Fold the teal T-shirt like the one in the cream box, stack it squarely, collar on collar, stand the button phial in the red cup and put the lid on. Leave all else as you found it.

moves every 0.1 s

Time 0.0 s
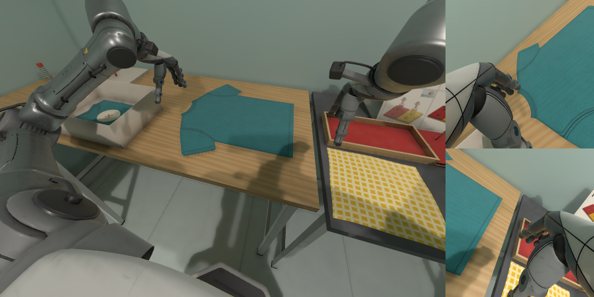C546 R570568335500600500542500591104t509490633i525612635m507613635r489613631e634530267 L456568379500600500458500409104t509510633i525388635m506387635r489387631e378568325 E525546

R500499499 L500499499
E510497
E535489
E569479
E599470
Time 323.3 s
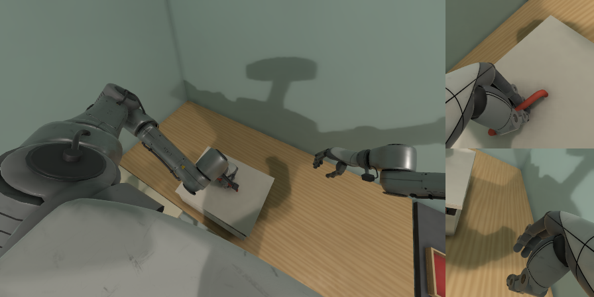C554 R601653332491599494447500585037t514524634i525578635m506578635r489578632e639541256 L501665321484596477445472421000t518453633i524445635m506450633r489449629e418584349 E528554

L500503498t503474487
L500502499498500501500t503474487
L499502499498500501500t503474487
L500502499498501501500t503474487
Lt503474487
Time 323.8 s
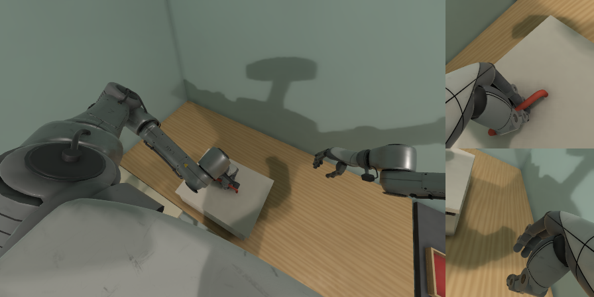C554 R601653332491599494447500585037t514524634i525578635m506578635r489578632e639541256 L501666321482595473445468423000t518453633i524445635m506450633r489449629e419584350 E528554

L500501499499500501500t503474487
Lt503474487
Lt503474487
Lt503474487
Lt503474487
L499499499t503474487
Lt503474487
L499500499t503474487
Lt503474487
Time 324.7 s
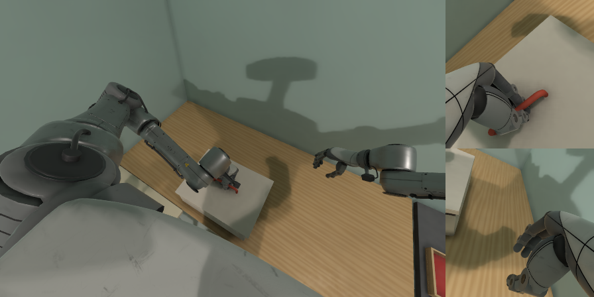C554 R601653332491599494447500585037t514524634i525578635m506578635r489578632e639541256 L501667321481594473446467423000t518453633i524445635m506450633r489449629e419584350 E528554

L499501498t503474487
L500502498500501501500t503474487
L500502499t503474487
L500502499500500500500t503474487
L499502499t503474487
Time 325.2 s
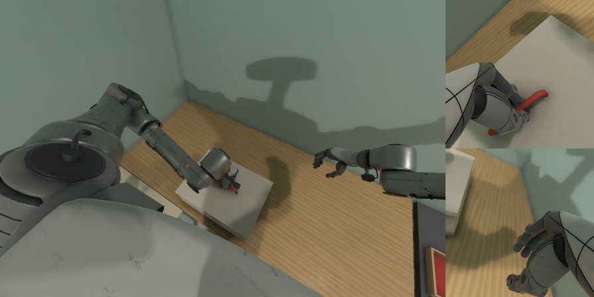C554 R601653332491599494447500585037t514524634i525578635m506578635r489578632e639541256 L501668320480594473445466423000t518453633i524445635m506450633r489449629e420585350 E528554

L499502499t503474487
L499502499t503474487
L500503499t503474487
L500503499t503474487
L500502499t503474487
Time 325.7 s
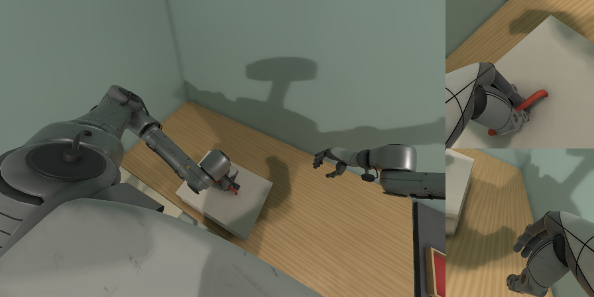C554 R601653332491599494447500585037t514524634i525578635m506578635r489578632e639541256 L501671320481594472445466423000t518453633i524445635m506450633r489449629e419586349 E528554

L500502499t503474487
L500502499t503474487
L500502499t503474487
Lt503474487r500503498
L499501500t503474487
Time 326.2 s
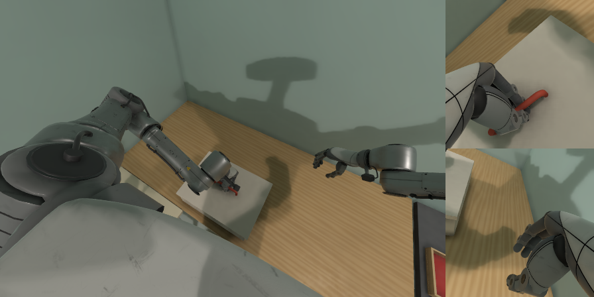C554 R601653332491599494447500585037t514524634i525578635m506578635r489578632e639541256 L501672320481594472445466423000t518453633i524445635m506450633r489449629e420587349 E528554

Lt503474487
Lt503474487
Lt503474487
Lt503474487
Lt503474487
Lt503474487
L500500498t503474487
Lt503474487
L500500499t503474487
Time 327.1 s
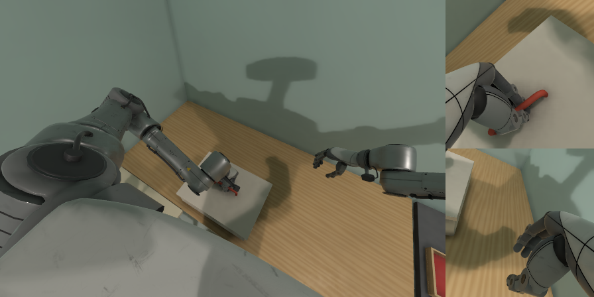C554 R601653332491599494447500585037t514524634i525578635m506578635r489578632e639541256 L501673320481594472445466423000t518453633i524445635m506450633r489449629e420587348 E528554

L499500500t503474487
L499500499t503474487
Lt503474487
Lt503474487
Lt503474487
Lt503474487
Lt503474487
L500500499t503474487
Lt503474487
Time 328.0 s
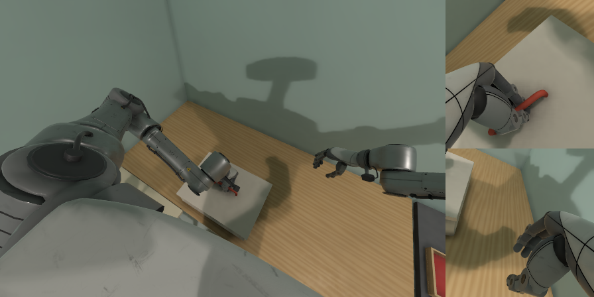C554 R601653332491599494447500585037t514524634i525578635m506578635r489578632e639541256 L501673320481594472445466423000t518453633i524445635m506450633r489449629e420587348 E528554

L500501500t503474487i497517492
Lt503474487
L499501499t503474487i498516493
Lt503474487i501515494
Lt503473487
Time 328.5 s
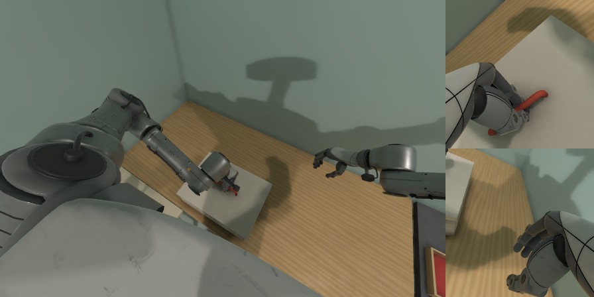C554 R601653332491599495447500585037t514524634i525578635m506578635r489578632e639541256 L502673321481594472445466423000t518453633i524445635m506450633r489449629e420588348 E528554

Lt503474487i498516493
Lt503474487i496516492
Lt503474487i498516493
Lt502480491i499512495m500504498r500502499
Lt501493497i494502499m500501499r501500500
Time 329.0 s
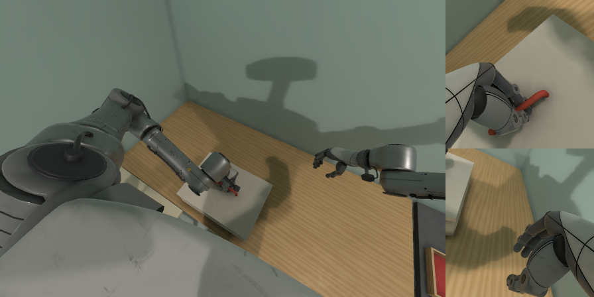C554 R601653332491599494447500585037t514524634i525578635m506578635r489578632e639541256 L502674320481594472446466423000t518454633i525446635m507450633r489449629e420588348 E528554

L499499499t500501500i494497501m499500500r500499500
L499499500m500499500r500499500
L499499500t500501500i499498500m500499500r499499500
Lm500498500r500499500
L499499499501500500500t500502500i499496500m500496500r500497500
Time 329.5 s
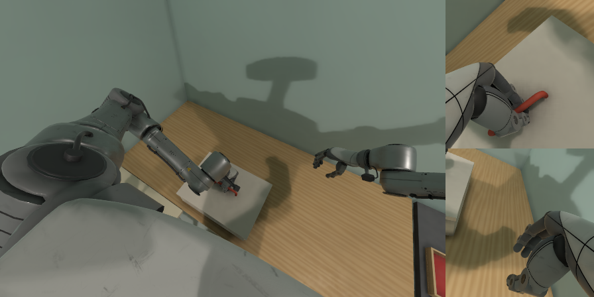C554 R601653332491599494447500585037t514524634i525578635m506578635r489578632e639541256 L502673320481594472445466423000t517456633i522443635m506448633r489447629e420588348 E528554

L499498499502500499500t499507500i499492500m500490501r500490501
L499499499503500498500t498511501i501488501m500490501r500490501e499500500
L499499499504500497500t498513501i502485500m500486501r500485501
L499499499505500497500t498513501i503481500m500486501r500486501
L499500499505500497500t498512500i504479499m500485501r500488501
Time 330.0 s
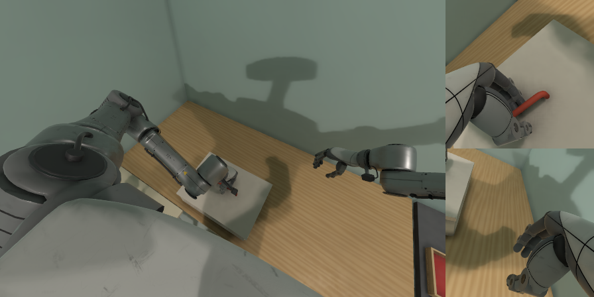C554 R601653332491599495447500585037t514524634i525578635m506578635r489578632e639541256 L501673321485597479444474421028t515472634i523427634m506429635r488428631e418589347 E528554

L500500499506500496500t498510500i505479499m500488501r500489501
L500500499506500496500t499506500i504483500r500493500
L499500498505500497500t500502500m500495500
L499501499504500498500
L500501499503500498500i500499501m500499500
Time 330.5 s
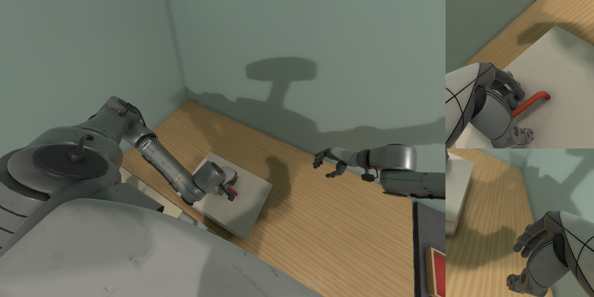C554 R601653332491599494447500585037t514524634i525578635m506578635r489578632e639541257 L502672321491599488443484419049t514479634i527410634m506419635r488419631e416592345 E528554

L500500499502500499500i499501502
Li499503502
L499500499501500500500i499505501
Li499506501
Li498506500
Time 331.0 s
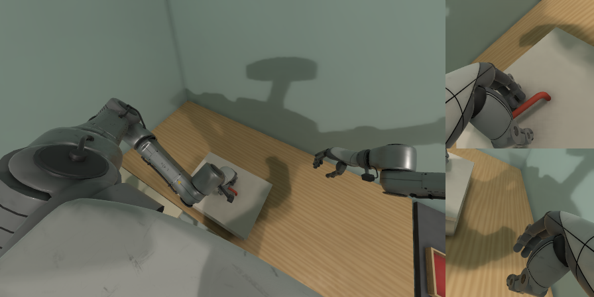C554 R601653332491599494447500585037t514524634i525578635m506578635r489578632e639541256 L502672321492599490443487419047t514479634i526414636m506419635r488419631e415593344 E528554

Li498506500
hold
Li499504500
R500499498t499496500i500504500m500504500r500504500 L500499499t499504500i500498500m500496500r500496500
R500499497t499492500i500507500m500508500r500507500 L500496499t499507500i500493500m500493500r500492500
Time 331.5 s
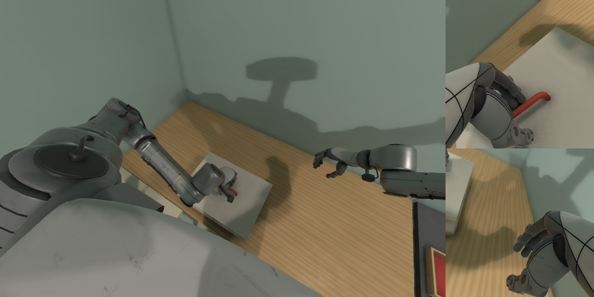C554 R601653332491599494447500585041t514522634i525580635m506580635r489581632e639541256 L502672321491599490443486419048t513481634i524418636m506417635r488417631e415593344 E528554

R500498496t498490500i500510500m500510500r500510500 L500494500t498510500i500487499m500490500r500490500
R501498496500501500500t498489500i500511500m500511500r500511500 L499492500t498511500i500488500m500489500r500489500
R502498495t498489500i500511500m500511500r500511500 L500490499t498511500i500489500m500489500r500489500
R502498494500501500500t498489500i500511500m500511500r500511499 L500489499t498511500i500490500m500489500r500489500e502492505
R502498493500501499500t498489500i500511500m500511500r500511499 L500488499t498511500i500490500m500489500r500489500e502492505
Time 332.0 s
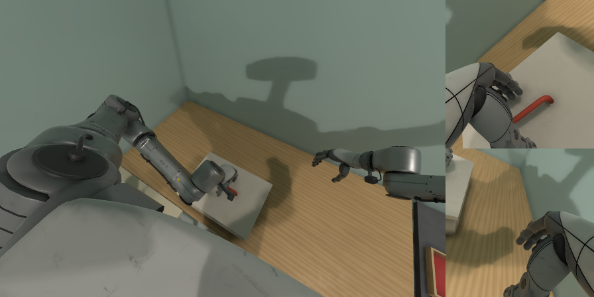C554 R602652330491599495448500586076t511505634i525597635m507597635r489598631e641541254 L502668321491599490443487419082t511498634i524400636m506400635r488399631e415591345 E528554

R502498493500502499500t498489500i500511500m500511500r500511500 L500487499t498511500i500490500m500489500r500490500e501492505
R502498493t498489500i500508501m500511500r500510500 L500487499t498510499i500491500m500490500r500491500e501492505
R502497493501501500500t498490499i500509500m500510500r500509500 L499486500i500494499m500493500r500493500
R503497492501501500500i500506499r500507500 L499485500
R503497491500502500500r500504500 L500485500
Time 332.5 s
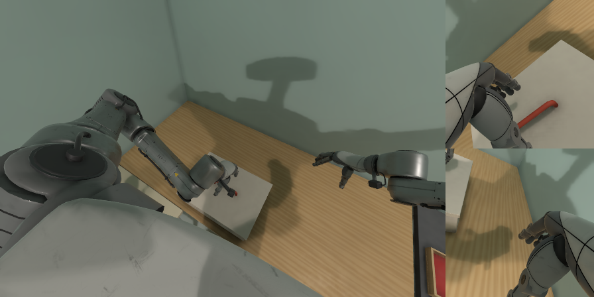C554 R604652327492600496450500587104t509491633i525611635m507612636r489612631e643541248 L502661321491599490443487419104t509510633i525388635m506388636r488387631e415587347 E528554

R503497491500502500500 L498485503500499499500
R503497491500502500500 L492485510501499499500
R503497490500502499500 L485483519501498499500
R503497490500502499500 L478483527501498499500e471465499
R503497490 L471484533501498499500e465458495
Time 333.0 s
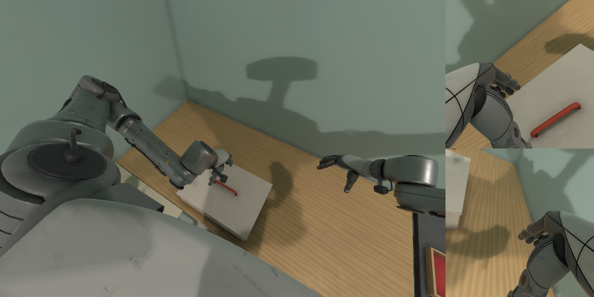C554 R606650322493600496454500589104t509490633i525609636m507612636r489613631e645541242 L495652331493599491445489417104t509510633i525388635m506387636r488387631e406577347 E528554

R503497490500502500500 L467486536502498499500e462457490
R504497491 L466487534502498498500e464461485
R503497491501502500500 L467489531502497498500e466465483
R503497491 L467491528502496499500e471471482
R504498490500502499500 L467492526502496499500e476473482
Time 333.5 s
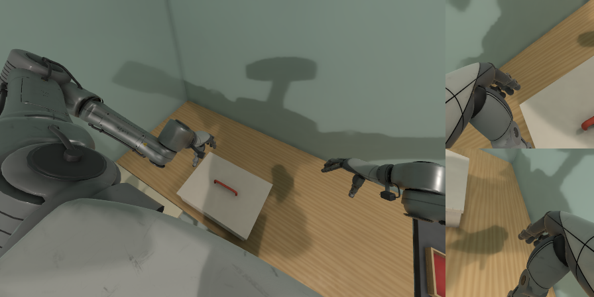C554 R608649318493600497457500590104t509490633i525609636m507612636r489613631e647542236 L478647349496600494449492414104t509510633i525388635m506387636r488387631e388557339 E528554

R504498491 L467493525502496499500e478474482
R503497492500502500500 L468494524502496499500e480478483
R503498492 L469494523503496499500e483479484
R503498492500501500500 L469494522503497499500
R503498492500501500500 L471496520502497499500
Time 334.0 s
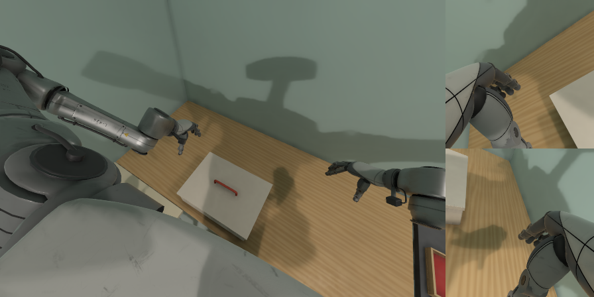C554 R610648314493600497459500591104t509490633i525609636m507612636r489613631e649542231 L461644362498600497454497411104t509510633i525388635m506387636r488387631e378544329 E528554

R502498493 L473497519502497499500
R502498494500501500500 L475497517502497499500
R502499495 L477498514
R502499496501501499500 L480498511501498499500
R501498496 L483498510
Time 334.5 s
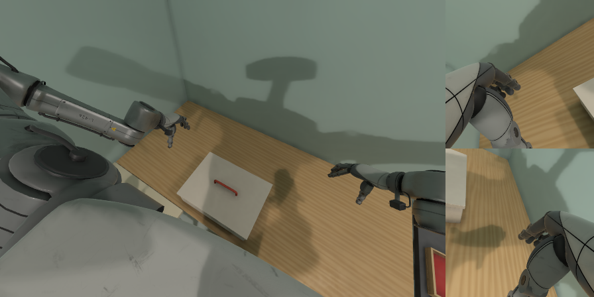C554 R611648312494600497461500592104t509490633i525609636m507612636r489613631e649542227 L449643370500600499458499409104t509510633i525388635m506387636r488387631e373538323 E528554

R501498496500501500500 L489499506501499500500
L495499502
R500500499
hold
hold
hold
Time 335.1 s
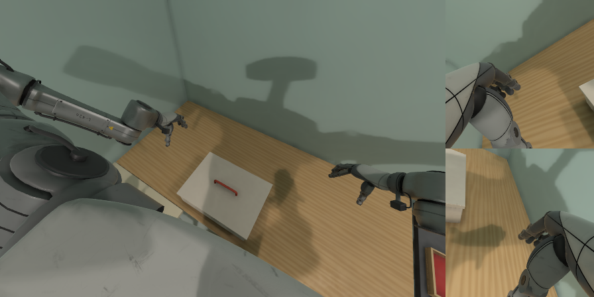C554 R612648311494600497462500592104t509490633i525609636m507612636r489613631e649542227 L447643372500600500458500409104t509510633i525388635m506387636r488387631e373537322 E528554

hold
R501499497 L501499498
hold
hold
hold
hold
